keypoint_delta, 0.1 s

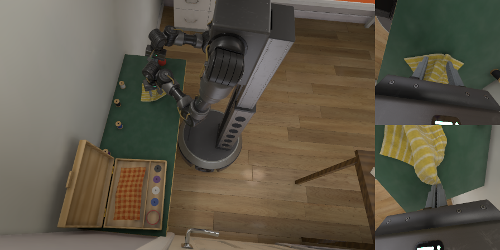R -166 1038 887, -18 98 7, -97 -19 14, 2. L -150 1080 699, 0 100 0, -97 1 -26, 45. Base. Camera 1155, 3 91 42, 100 -3 0

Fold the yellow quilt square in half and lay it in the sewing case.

R500500500496499500505501499 L503505501507500500492500500 B500500500
